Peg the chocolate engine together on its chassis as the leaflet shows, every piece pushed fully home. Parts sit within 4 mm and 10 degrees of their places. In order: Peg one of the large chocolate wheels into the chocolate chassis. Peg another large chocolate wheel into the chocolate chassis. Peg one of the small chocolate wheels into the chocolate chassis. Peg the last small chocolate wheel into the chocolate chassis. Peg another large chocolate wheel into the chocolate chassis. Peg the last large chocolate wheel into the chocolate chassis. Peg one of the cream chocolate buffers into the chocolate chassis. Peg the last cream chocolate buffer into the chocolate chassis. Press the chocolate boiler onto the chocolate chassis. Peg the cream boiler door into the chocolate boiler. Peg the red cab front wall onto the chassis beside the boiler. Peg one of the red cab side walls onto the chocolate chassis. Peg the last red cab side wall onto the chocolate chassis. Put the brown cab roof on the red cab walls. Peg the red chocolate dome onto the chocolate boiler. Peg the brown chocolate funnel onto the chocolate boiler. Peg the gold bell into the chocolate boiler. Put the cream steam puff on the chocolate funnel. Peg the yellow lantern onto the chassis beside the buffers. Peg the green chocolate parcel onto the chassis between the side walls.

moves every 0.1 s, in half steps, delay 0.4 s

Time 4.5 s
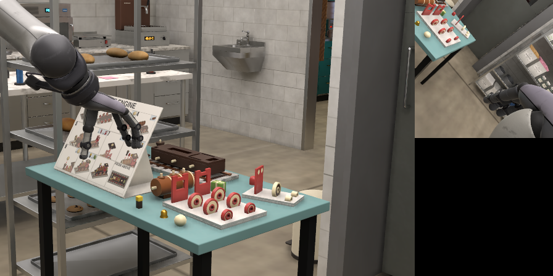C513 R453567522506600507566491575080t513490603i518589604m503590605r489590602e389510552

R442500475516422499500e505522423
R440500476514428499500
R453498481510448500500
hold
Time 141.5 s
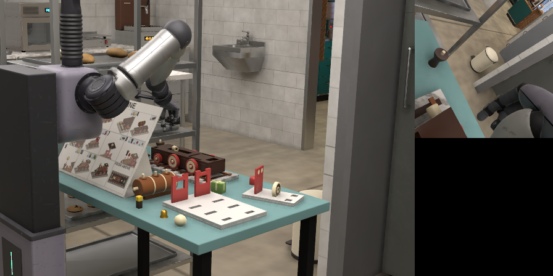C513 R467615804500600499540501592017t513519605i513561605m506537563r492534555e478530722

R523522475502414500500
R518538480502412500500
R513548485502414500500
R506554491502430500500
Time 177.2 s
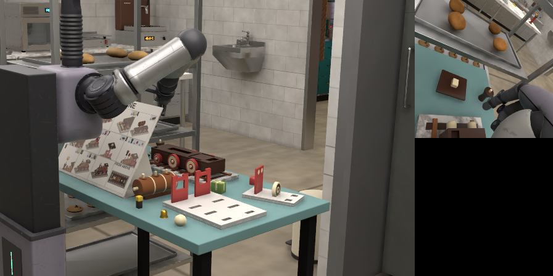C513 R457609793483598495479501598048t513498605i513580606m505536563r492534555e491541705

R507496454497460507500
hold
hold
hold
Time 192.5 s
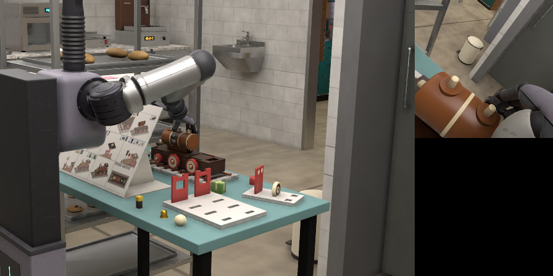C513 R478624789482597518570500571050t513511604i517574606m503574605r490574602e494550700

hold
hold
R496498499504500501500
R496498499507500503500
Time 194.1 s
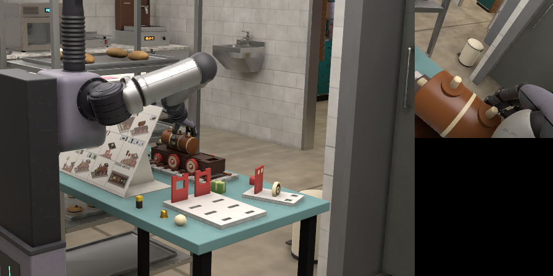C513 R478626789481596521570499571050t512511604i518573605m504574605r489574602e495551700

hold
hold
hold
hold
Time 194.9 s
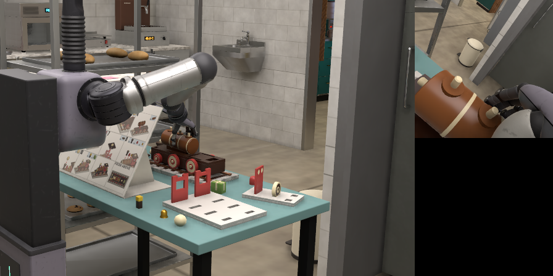C513 R478626789481596521570499571050t512511604i518573605m504574605r489574602e495551700

hold
hold
hold
hold
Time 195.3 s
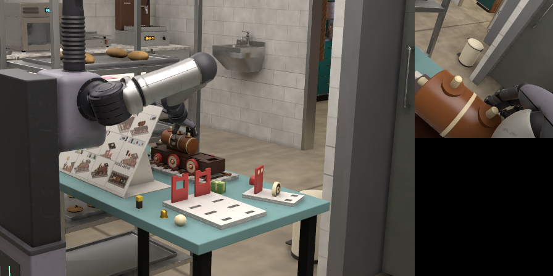C513 R478626789481596521570499571050t513511604i518573605m504574605r489574602e495551700

hold
hold
R498504500
R498510500
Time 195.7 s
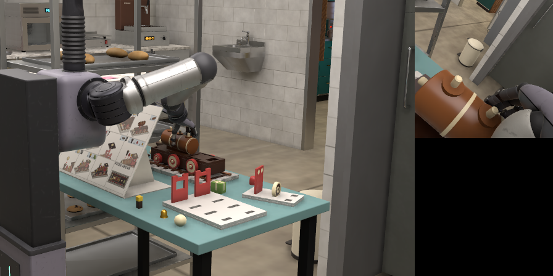C513 R478626789481596521570499571050t513511604i518573605m504574605r489574602e495551700

R498510500
R496512501t501515498i499491500m500496499
Rt500505500i500497500m500499500r500499500
R496510501t500499500i500501500m500501500r500501500
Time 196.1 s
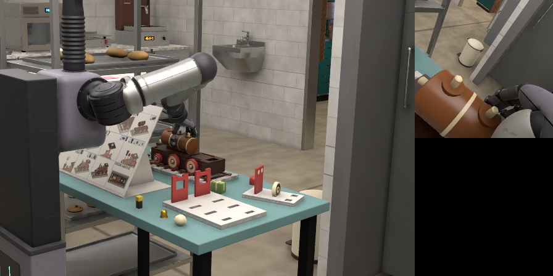C513 R478626789481596521570498571049t513511604i518573605m504574605r489574602e495552700

R498506500t500498500i500502500m500502500r500503500
R498500498t500496500i500503500m500504500r500504500
Rt500495500i500504500m500505500r500505500
Rt500489500i500507500m500507501r500506500
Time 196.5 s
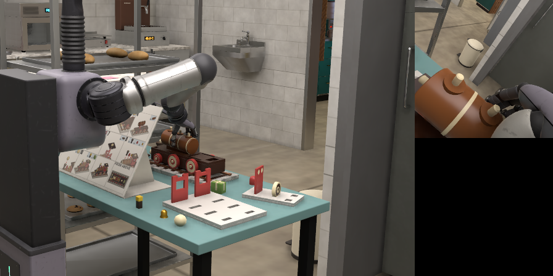C513 R478627790481596521570498571051t513510605i518574605m504574604r489574602e495552700

Rt500491500i500503500m500503501r500503500
hold
Rm500499500
R498498500
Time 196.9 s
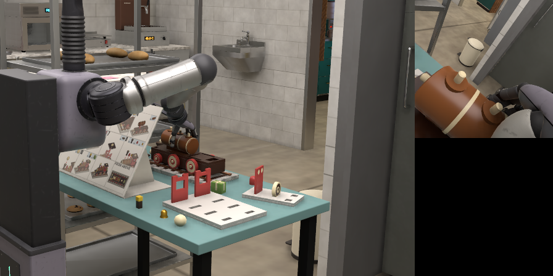C513 R478627789481596521570499571063t513504605i518579605m504580605r489580602e495552700

hold
R498492500
R498486500t500504500i500496500m500496500r500496500
R498486500t500512500i500488500m500488500r500488500
Rt500512500m500488500r500488500
Rt500504500i500499500m499500500r500496500
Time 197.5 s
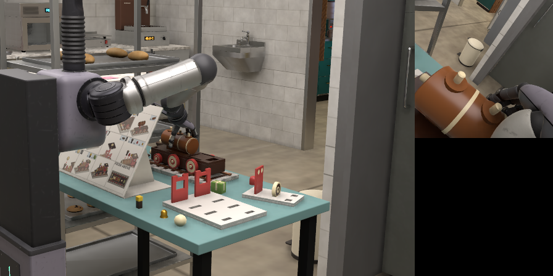C513 R478627789481596521570499571069t513498605i518580605m504581605r489581602e495552700

Rt500508500i500499500m500503500r500499500
Rt501516499i500494500m500500499
Rt501517499i500492500r501497500
Rt501519497i500487499m500492499
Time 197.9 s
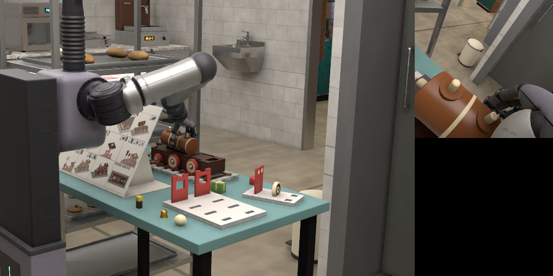C513 R478626790481596521570499571053t513506605i518572605m504572605r489571602e495551700

Ri500486499
Rt500519497r500496500
Ri499487499
hold
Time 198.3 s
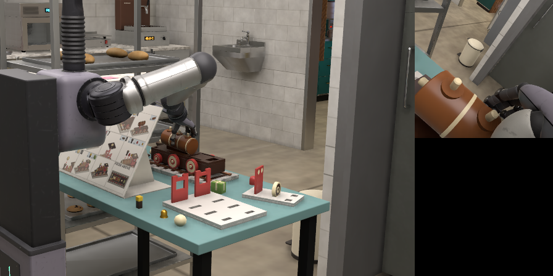C513 R478626789481596521570499571050t513509605i518572606m504573605r489572602e494551700

hold
hold
hold
R498508498
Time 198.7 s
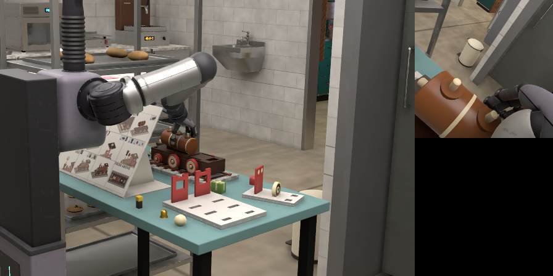C513 R478626790481596521570499571050t513509605i517571605m503571605r489572602e495551700

R498516498
R498518498
Rt500515499i500491500m500496500
R498512498t500504500i500497500m500499500r500499500
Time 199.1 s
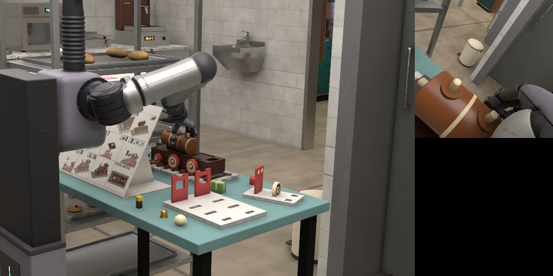C513 R478626790481596521570499571050t513509605i517571605m503571605r489572602e495551700

R498506498t500498500i500501500m500501500r500501500
Rt500497500i500502500m500502500r500502500
R496498499t500496500i500503500m500503500r500504500
R496496499t500495500i500503500m500504500r500505500
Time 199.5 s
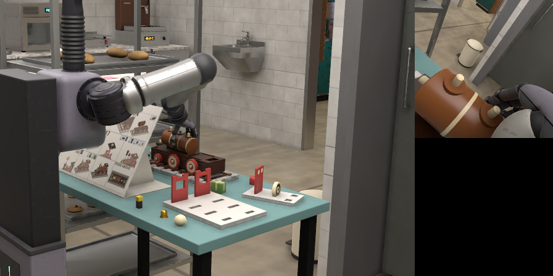C513 R478627790481596521570498571049t513510605i518572606m503572605r489572602e495552700

Rt500491500i500507500m500507500r500507500
Ri500505500m500505500
hold
hold
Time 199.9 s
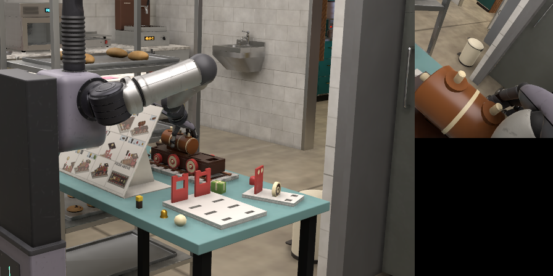C513 R478628790481596521570499571057t513505605i518575606m503575605r489576602e495552700

Rt499500500
hold
R498492500
R498486500t500504500i500497500m500496500r500497500
Rt500511500i500489500m500488500r500489500
Rt500511500i500489500r500489500
R498496498t500501500i500501500m500500501r500495500
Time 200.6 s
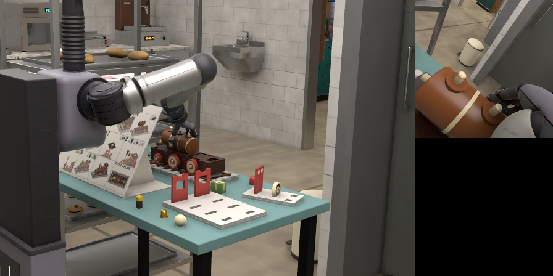C513 R478627790481596521570499571069t512498605i518580606m503580605r489581602e495552700

R498498498t500505500i500501500m500502500
Rt501513499i500496500m500499499r500498500
Rt501520498i499488500m500493499
hold
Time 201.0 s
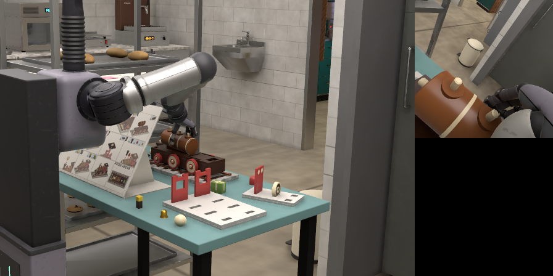C513 R478626790481596521570499571052t512506605i518572606m503571605r489571602e494551700

Rt501519497i500488499m500491499
Rm500492499
Rr501497499
hold
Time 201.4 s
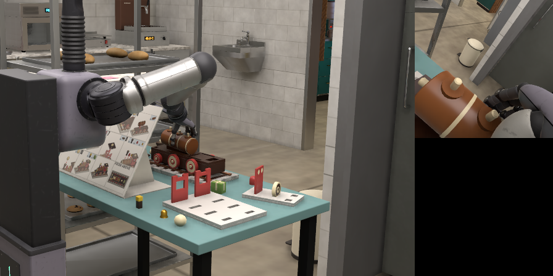C513 R478626789481596521570499571050t513509605i518572606m503572605r489572603e494551700

hold
hold
hold
R498510498
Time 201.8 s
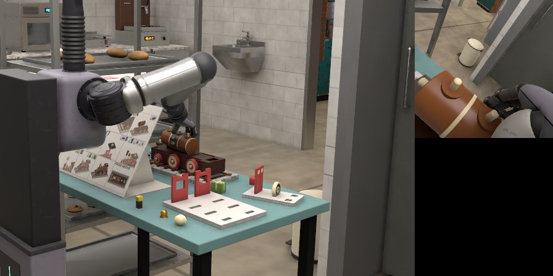C513 R478626790481596521570499571050t513509604i518571606m503571605r489572602e494551700

R498520498
R498520498
Rt500514498i499492499m500495499r500497500
R496510499t500504500i500497500m500498500r500499500
